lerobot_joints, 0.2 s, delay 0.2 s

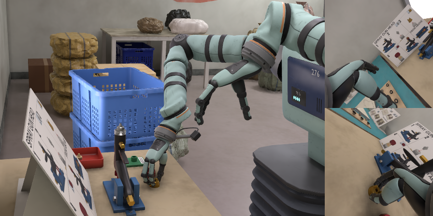R joints 77 67 -99 119 -160 43 -123, 446 -161 818, 0 0 -100, 82 57 0, 19, tips 13 24 104, 20 55 105, 6 56 105. L joints 83 80 -44 135 115 -113 111, 419 201 1111, 0 0 -100, -100 0 0, 81, tips 13 10 103, 18 -89 104, 3 -90 105. Torso joints 238. Base. Camera 762 948 1350, -27 -92 -27, -96 27 4
{"right_j1.pos": 77.0, "right_j2.pos": 66.6, "right_j3.pos": -98.9, "right_j4.pos": 119.5, "right_j5.pos": -160.4, "right_j6.pos": 42.5, "right_j7.pos": -123.1, "right_grip.pos": 24, "right_thumb_x.pos": 12.7, "right_thumb_y.pos": 24.2, "right_thumb_z.pos": 104.3, "right_index_x.pos": 20.2, "right_index_y.pos": 55.5, "right_index_z.pos": 105.4, "right_middle_x.pos": 5.7, "right_middle_y.pos": 56.2, "right_middle_z.pos": 105.1, "left_j1.pos": 82.9, "left_j2.pos": 79.5, "left_j3.pos": -43.9, "left_j4.pos": 135.2, "left_j5.pos": 114.6, "left_j6.pos": -112.5, "left_j7.pos": 111.3, "left_grip.pos": 100, "left_thumb_x.pos": 12.7, "left_thumb_y.pos": 10.3, "left_thumb_z.pos": 103.3, "left_index_x.pos": 17.8, "left_index_y.pos": -89.0, "left_index_z.pos": 104.3, "left_middle_x.pos": 3.4, "left_middle_y.pos": -89.5, "left_middle_z.pos": 105.3, "t1.pos": 238.5, "forward.pos": 0.0, "left.pos": 0.0, "turn_left.pos": 0.0}

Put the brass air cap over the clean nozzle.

{"right_j1.pos": 77.6, "right_j2.pos": 67.0, "right_j3.pos": -98.9, "right_j4.pos": 119.9, "right_j5.pos": -159.8, "right_j6.pos": 42.7, "right_j7.pos": -123.3, "right_grip.pos": 4, "right_thumb_x.pos": 13.6, "right_thumb_y.pos": 34.0, "right_thumb_z.pos": 101.8, "right_index_x.pos": 19.5, "right_index_y.pos": 52.2, "right_index_z.pos": 104.3, "right_middle_x.pos": 5.2, "right_middle_y.pos": 52.3, "right_middle_z.pos": 103.7, "left_j1.pos": 82.9, "left_j2.pos": 79.5, "left_j3.pos": -43.9, "left_j4.pos": 135.2, "left_j5.pos": 114.6, "left_j6.pos": -112.5, "left_j7.pos": 111.3, "left_grip.pos": 100, "left_thumb_x.pos": 12.7, "left_thumb_y.pos": 10.3, "left_thumb_z.pos": 103.3, "left_index_x.pos": 17.8, "left_index_y.pos": -89.0, "left_index_z.pos": 104.3, "left_middle_x.pos": 3.4, "left_middle_y.pos": -89.5, "left_middle_z.pos": 105.3, "t1.pos": 238.5, "forward.pos": -0.2, "left.pos": 0.0, "turn_left.pos": 0.0}
